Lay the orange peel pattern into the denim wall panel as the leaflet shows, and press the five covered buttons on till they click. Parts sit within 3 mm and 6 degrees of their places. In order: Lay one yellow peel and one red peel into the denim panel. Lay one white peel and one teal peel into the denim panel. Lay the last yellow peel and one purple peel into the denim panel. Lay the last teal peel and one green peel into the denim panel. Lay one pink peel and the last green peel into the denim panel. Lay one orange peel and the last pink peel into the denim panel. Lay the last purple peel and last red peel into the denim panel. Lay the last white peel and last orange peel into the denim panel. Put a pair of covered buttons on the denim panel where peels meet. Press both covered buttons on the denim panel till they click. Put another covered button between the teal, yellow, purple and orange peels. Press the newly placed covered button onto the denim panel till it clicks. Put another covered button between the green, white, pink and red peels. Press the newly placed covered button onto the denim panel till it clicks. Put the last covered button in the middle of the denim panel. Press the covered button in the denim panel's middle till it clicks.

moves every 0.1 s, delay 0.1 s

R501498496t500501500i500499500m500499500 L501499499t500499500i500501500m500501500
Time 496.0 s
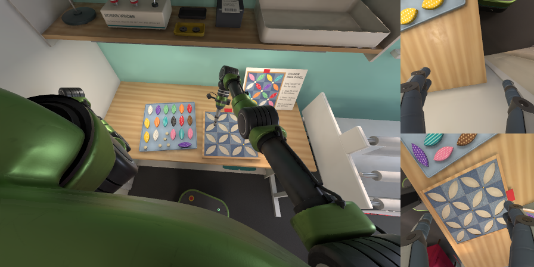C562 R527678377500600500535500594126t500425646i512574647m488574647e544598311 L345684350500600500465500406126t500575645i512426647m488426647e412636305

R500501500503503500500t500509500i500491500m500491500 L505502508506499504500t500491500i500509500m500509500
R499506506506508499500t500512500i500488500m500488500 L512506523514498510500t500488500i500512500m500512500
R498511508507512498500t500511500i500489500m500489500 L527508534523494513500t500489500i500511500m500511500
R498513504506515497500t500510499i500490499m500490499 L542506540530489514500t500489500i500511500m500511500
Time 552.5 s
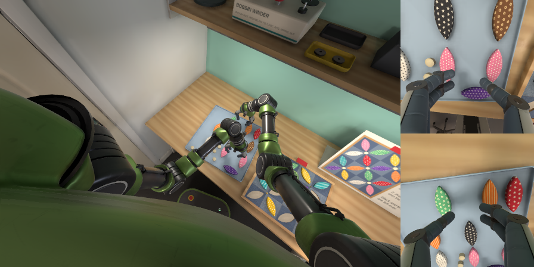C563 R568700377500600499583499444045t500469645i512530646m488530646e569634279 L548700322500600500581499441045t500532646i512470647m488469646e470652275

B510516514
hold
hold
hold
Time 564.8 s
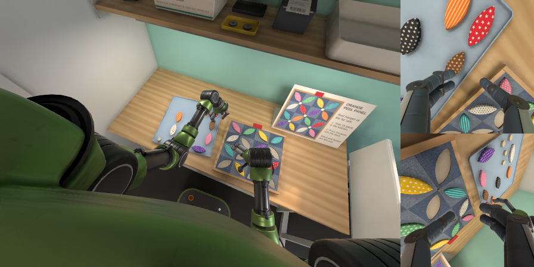C562 R549682320473573563440436549045t500469645i512530646m488530646e555653210 L526699383500600500597500523044t500532646i512470647m488470646e470645302

R486500519498555528500 L443499513499511500500
R489509524496555528500 L444499513499510500500
R489516527493555527500 L445500513500510501500
R486522530491555527500 L446500512500510501500
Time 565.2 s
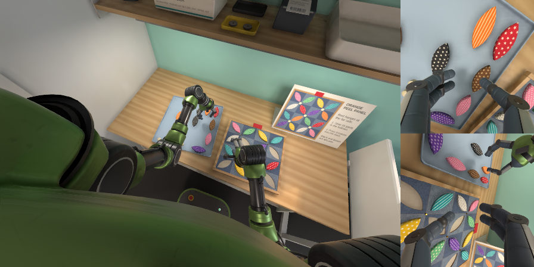C562 R544681327496568574506427568045t500469645i512530646m488530646e556654215 L506699388501600500600499510044t500532646i512470647m488470646e463646303

R483525532488554526500 L447499512500510501500
R477527532486554526500 L449499511500509500500
R472527532484553526500 L451499511500509500500
R466525531481552527500 L452499511500509500500
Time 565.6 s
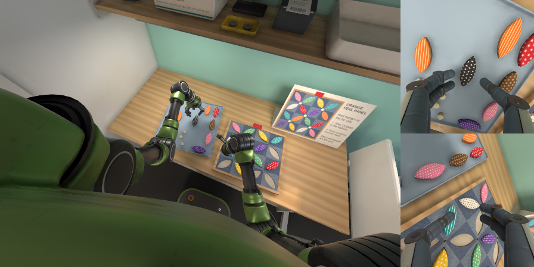C562 R539690338519579558569447550045t500469645i512530646m488530646e554655230 L487699392500600500600500497044t500532646i512470647m488470646e457645307

R460521530479551527500 L453499511500509501500
R454515529477550528500 L455499510500509501500
R451509526477548526500 L458499509500508501500
R459503519481537521500 L467499506500506501500
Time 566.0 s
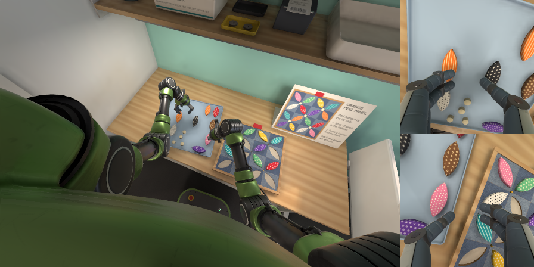C562 R525699348517596523598482503045t500469645i512530646m488530646e550651251 L471699396500600500599500486044t500532646i512470647m488470646e452642312

R471499512486525515500 L478498504500504500500
R486498505493513508500 L490498501
hold
R500499499
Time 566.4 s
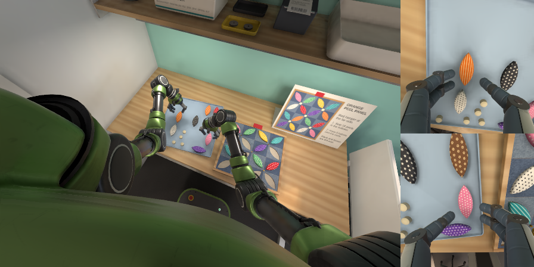C562 R513699353501600500595499469045t500469645i512530646m488530646e547647262 L461699398501600500598499480044t500532646i512470647m488470646e449640315

hold
hold
L500499499
hold
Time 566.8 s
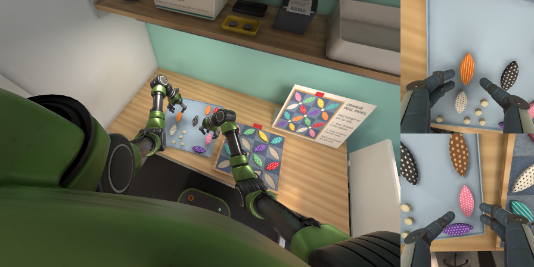C562 R513699353500600500595500468045t500469645i512530646m488530646e547647263 L461699398500600500598500480044t500532646i512470647m488470646e448640315

hold
R502500498 L501498498
hold
hold
R500499499
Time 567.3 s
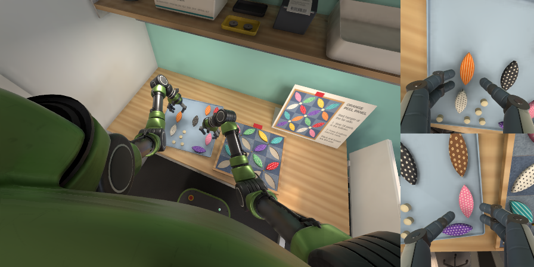C562 R513700353500600500595500468045t500469645i512530646m488530646e547647262 L461699398500600500598500480044t500532646i512470647m488470646e448640315

L501499499
hold
R500505499 L501505498500501501500
R498517500500499501500 L501518497500502501500
R498528500 L500529497
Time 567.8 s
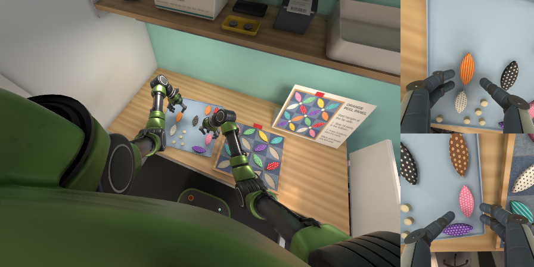C562 R513700353501600500595500468045t500469645i512530646m488530646e547647262 L461700398500600500598500480044t500532646i512470647m488470646e449640315

R498533500 L500534497
R499529500 L500530498500501500500
R500523499 L500522498
R500514499 L500514498
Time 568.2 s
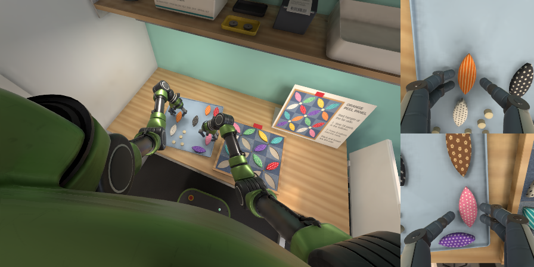C562 R512710353500600499595500469045t500469645i512530646m488530646e547646264 L461711398500600500598500478044t500532646i512470647m488470646e449639316

R500507499 L500507498
R500502499
R500501499 L501500499
hold
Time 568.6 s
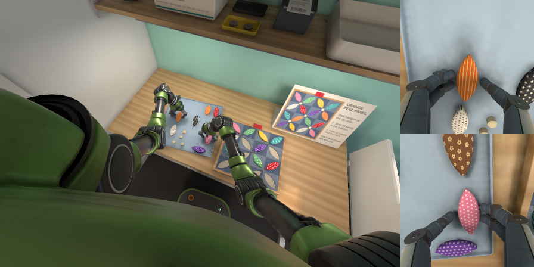C562 R512714354500600500595500469045t500469645i512530646m488530646e547646264 L461715398500600500598500478044t500532646i512470647m488470646e449638317

hold
R500499499
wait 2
Rt500504500i500495500m500495500 Lt500495500i500505500m500505500
hold
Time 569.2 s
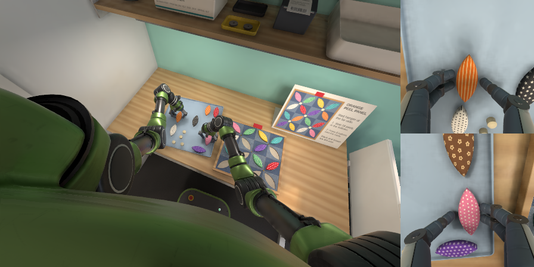C562 R512715354500600500595500469045t500469645i512530646m488530646e547646264 L461715398500600500598500478044t500532646i512470647m488470646e449638317

Rt500504500 Lt500495500i500505500
Rt500504500i500496500m500496500 Lt500495499i500504499m500503500
Rt500506499i500495499m500495499 Lt500486496i500510498m500509498
Rt500515495i500488497m500488497 Lt500480492i500515495m500515495
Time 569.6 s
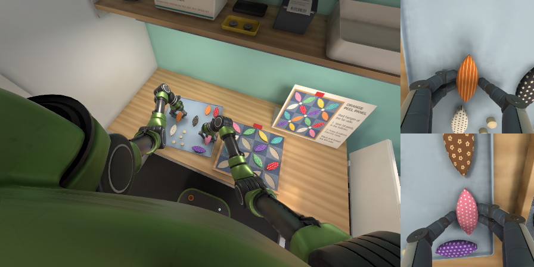C562 R511715354500600500595500469036t500473645i512526647m488526646e546646264 L461715398500600500598500478036t500527646i512474647m488474646e449638317

Rt500521492i500483495m500484495 Lt500483494i500514496m500514496
Rt500518493i500485495m500486495 Lt500485495
R501494499t500517495i500485496m500485496 L500493499t500486496
R501485499t500515496i500486496m500486496 L500484499t500487496
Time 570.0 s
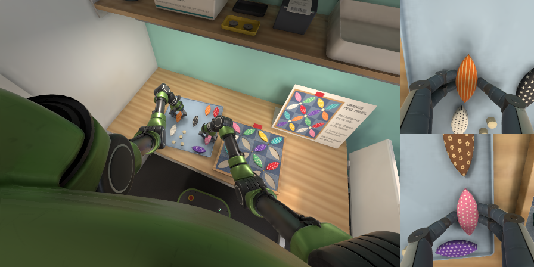C562 R512715354500600500595500469032t500476644i512525646m488525646e547646264 L461715398500600500598500478032t500524644i512475646m488475646e449638317

R510476495504494497500t500514496 L506474495500501500500i500513496m500513496
R526470489511484491500i500487496m500487496 L516467488500504500500i500513497m500512497
R543469481518473485500t500514496m500488497 L528467479500507500500t500487497
R555470474523464480500t500513496i500488497 L537472472500509500500
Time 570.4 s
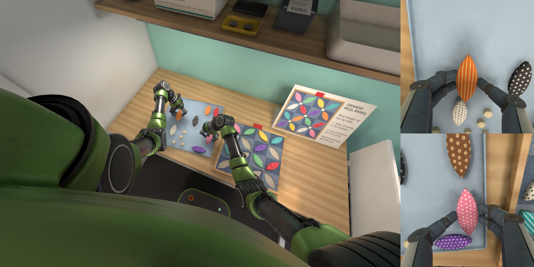C562 R515708352503600505597498475033t500475644i512525646m488524646e548648260 L463708396500600500597500476032t500524644i512475646m488475646e450640314

R558472469525458476500 L543481468500511500500
R556472465525455474500 L546488467500512500500t500488496i500511497m500511497
R549472462523453474500 L547494466499512500500i500510497m500510497
R542470460520452473500 L548497466499512500500t500489497i500509498m500509498
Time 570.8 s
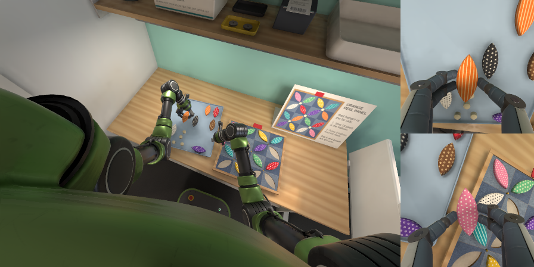C562 R534697344518590539595473518033t500475644i512525646m488525646e553654240 L477700387500600501593500464033t500525645i512475647m488476646e454645306

R534469458518452473500 L549499465499513500500t500490498
R528468457517451473500 L550499464500513500500
R522469456515450473500 L551500462500514500500t500490497
R518472457513450472500t500512497i500489497m500489497 L552500461500514499500m500508498
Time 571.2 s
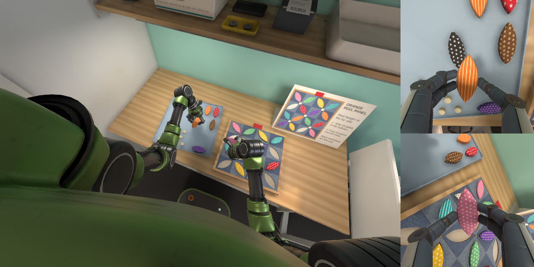C562 R547686331511572569558439554033t500475644i512525646m488525646e555654218 L494699375499600500587501450033t500525645i512475647m488475646e459648299

R515477459510450471500 L553500461500514499500
R513483461508450471500 L554499462500514499500t500491498i500508498
R513491464505450470500 L554500461499514500500
R516500467503451469500 L554500461499514500500
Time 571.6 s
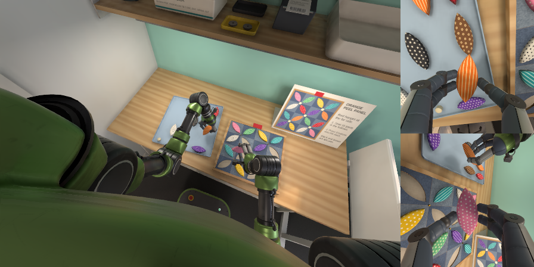C562 R553677317487561578496421561033t500475645i512525646m488524646e553651201 L513699362499600501577501436033t500525645i512475647m488475646e464649294

R520509471500451468500 L554500461499514499500
R526517473496452468500 L553499462500514499500
R533524474493453467500 L552499462500514499500
R540530475490454466500 L551499463500513499500
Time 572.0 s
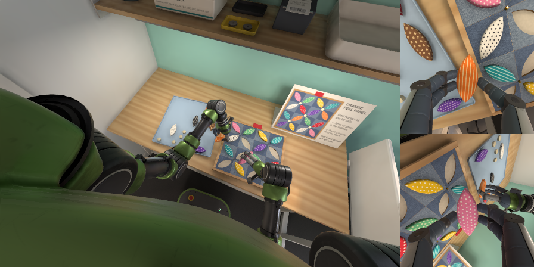C562 R559679306467569564436434539033t500475645i512525646m488524646e548649195 L532700348499600500565501424033t500526645i512475647m488475646e470649292

R548532475486455466500 L550500464499513499500
R554533475483457466500 L548500465499512500500
R559531475481460468500 L545500466500512500500
R562527475479462469500 L542499468500511499500
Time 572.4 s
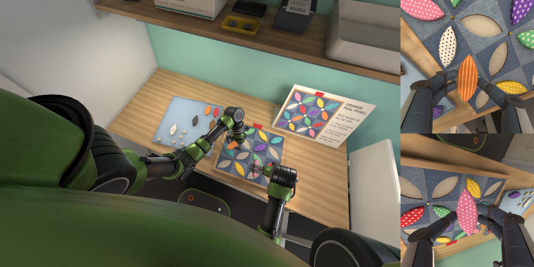C562 R575691297471590534405470500033t500475645i512525646m488524646e544650198 L550700335499600500551500414033t500526645i512475647m488475646e479647291

R556521478480469473500 L535499473500510499500
R541513483485478480500 L524499481
R524507490491487488500 L514499489500504499500
R510502495 L505499495
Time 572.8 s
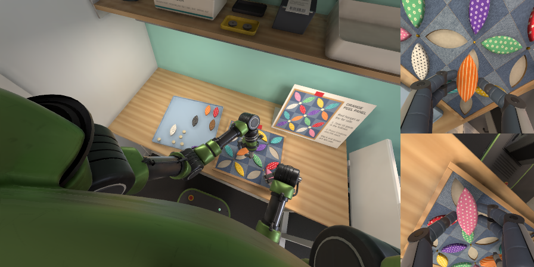C562 R595699288495600504406496465033t500475645i512525646m488524646e542651203 L563700326499600500541501409033t500526645i512475647m488475646e486644291

hold
hold
R498499500500500499500
hold
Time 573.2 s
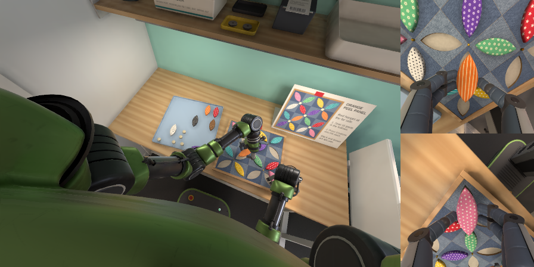C562 R598700287499600500408499460033t500475645i512525646m488524646e542651204 L565700324500600500539500408033t500526645i512475647m488475646e487644291

hold
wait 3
R498500500 L498500500
hold
hold
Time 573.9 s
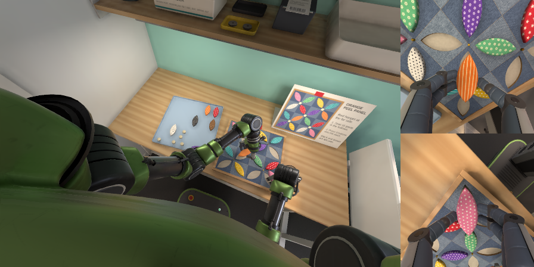C562 R598700287500600500408500460033t500475645i512525646m488524646e542651203 L565700325500600500539500408033t500526645i512475647m488475646e487644291

hold
R499508500495499498500 L498508499502500496500
R500518500491499496500 L498518499503500492500
R500525501491499496500 L498525499503500491500
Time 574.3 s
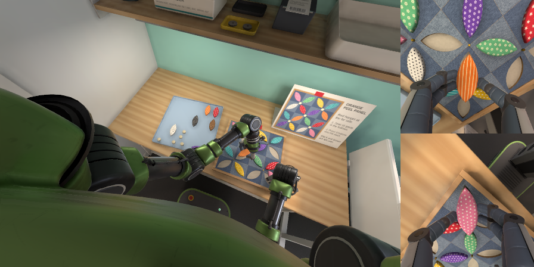C562 R598702287501600497408500460033t500475645i512525646m488524646e543651204 L564701325502600501539500408033t500526645i512475647m488475646e487644291

R500524501494499497500 L499525500502500493500
R499520500 L499520500
R499514499 L498514500501500499500
R499508499 L499508499
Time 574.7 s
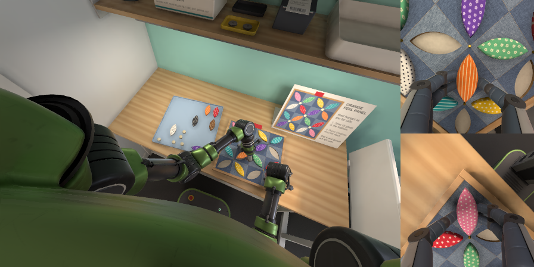C562 R598710287504599490409500459033t500475645i512525646m488524646e546652206 L565710325509599503539499408033t500526645i512475647m488475646e483646288

hold
R498501501 L498501498
R498500502 L497500499
L497499499
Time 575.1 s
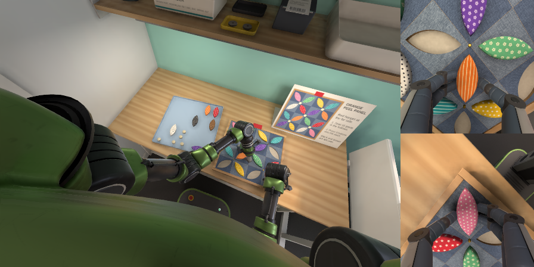C562 R598712288504599490409500459033t500475645i512525646m488524646e546652206 L564711325509599504539500408033t500526645i512475647m488475646e483646288

R499499501
L498499499
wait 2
R499500499t500508498i500492498m500492498 L499500499t500494498i500506498m500506498
Rt500503499i500497499m500497499 Lt500498500i500502500m500502500
Rt500499500i500501500m500501500 Lt500501500i500499500m500499500
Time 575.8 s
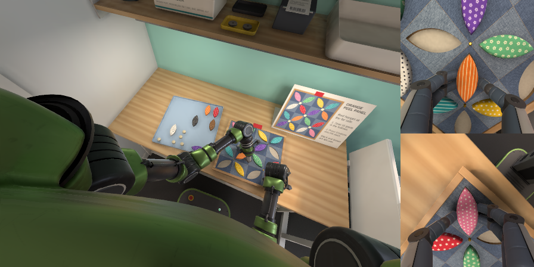C562 R598712288504599490409500459033t500475645i512525646m488525646e546652207 L564711325509599504539500408033t500526645i512475647m488475646e482646288

R499497499t500498500i500502500m500502500 L499498499t500502500i500498500m500498500
R499491499502500501500t500497500i500504500m500504500 L499491500499500502500t500503500i500497500m500497500
R498483502505502503500t500497500 L499484499499502503500t500504500i500496500m500496500
R495477516512508508500i500503500m500503500 L496477496503510500500t500503500i500496500
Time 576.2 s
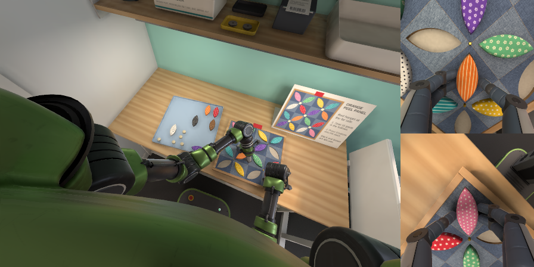C562 R598711288504599491409500459038t500472645i512527647m488527646e546652206 L564711324509600504539500408038t500528645i512473647m488473647e482646288

R490473534520516513500i500502500m500502500 L492475491509520496500
R487472553526525519500t500499500m500502500 L487477484514531491500
R485473564529531523500 L484479478517537488500m500499500
R487475569528534525500 L485481475518540484500
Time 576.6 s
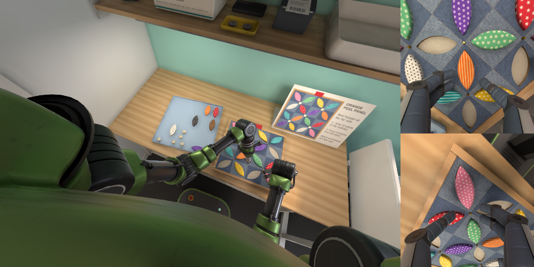C562 R595702299490599512404494474043t500470645i512530647m488530646e546653209 L562703322514599510520507402044t500531645i512469647m488470647e479648285

R489476571526535526500t500499501 L487481473519541482500
R493475571524536528500 L487479471520542480500
R497474570523538529500 L487477468521543480500
R502472569521540531500 L484474465521546480500
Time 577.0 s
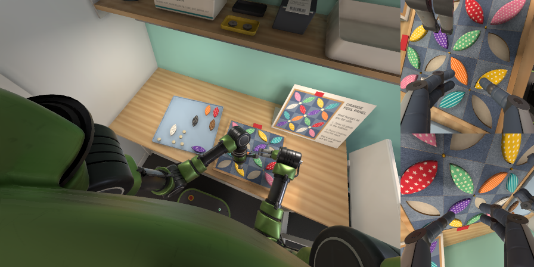C562 R591694325475583550406466509045t500469645i512530647m488530646e552655221 L558696313542589518475531408044t500531645i512469647m488470647e466653274

R506471568520541532500 L481473462522548482500
R510472565518543535500 L477473459522550484500
R514475561515544536500 L474475457522551486500
R518480555511545537500 L471480458521552489500
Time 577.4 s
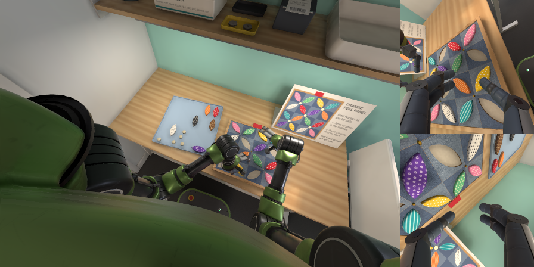C562 R593683350481557580439429536045t500468646i512530647m488530646e558654234 L552686300569572508442561446044t500531645i512469647m488470647e451655265

R520485549508545538500 L469485460520552492500
R520493542505546538500 L468492466520552494500
R519499536502546539500 L469497471520552496500
R516507529499546539500 L474503480521551496500
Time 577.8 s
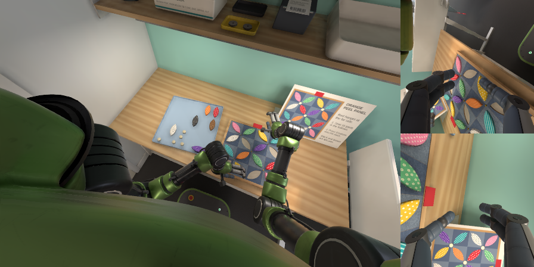C562 R600677369506543590501410543045t500468646i512530647m488530646e564652248 L542680286573565479434575504044t500531645i512469647m488470647e439654259

R512513523496545539500 L480507489523550496500
R507520515492545538500 L486512500525550496500
R502523509489545538500 L490516509527550497500
R494526503485544537500 L493521520529549499500
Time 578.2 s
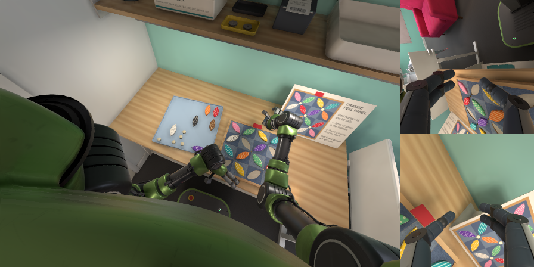C562 R606682378531556577563427528045t500468646i512530647m488530646e568648260 L534682281555571457458568560044t500531645i512469647m488470647e436653257

R487527498483543537500 L495524528530548501500
R479527494480543537500 L497526538532548504500
R473525490478543536500 L499526546534547506500
R466520487476542535500 L502524554536546509500
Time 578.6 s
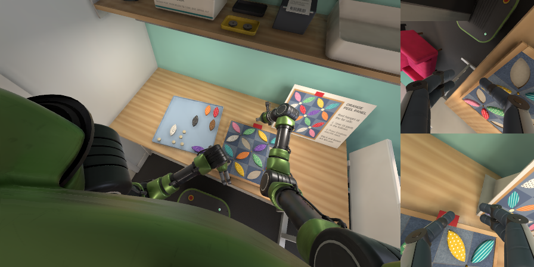C562 R602692378533583545594466494045t500468646i512530647m488530646e571642270 L532691290529587460506541591044t500531645i512469647m488470647e439654259

R463515486475539533500 L504519557536543510500
R468508488479530526500 L504513547529534510500
R477503491485520518500 L503507533521523507500
R487500494492510510500 L502503517
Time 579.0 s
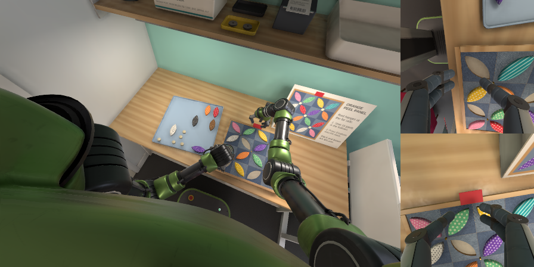C562 R590699373508599507589496454045t500468646i512530647m488530646e573636279 L532698309504599490551507586045t500531645i512469647m488470647e444655261

R494499497497504504500 L500500506505504501500
hold
hold
hold
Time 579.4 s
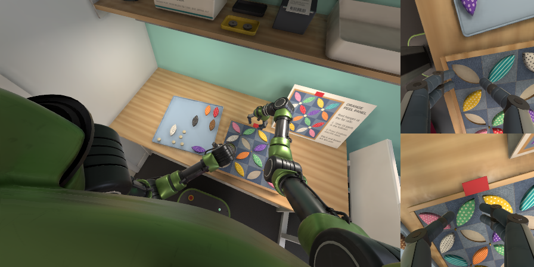C562 R586699371500600500584500446045t500468646i512530647m488530646e573635281 L532699314500600500560501580045t500531645i512469647m488470647e445655262

hold
hold
L500500499
R500499498
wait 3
B500500501
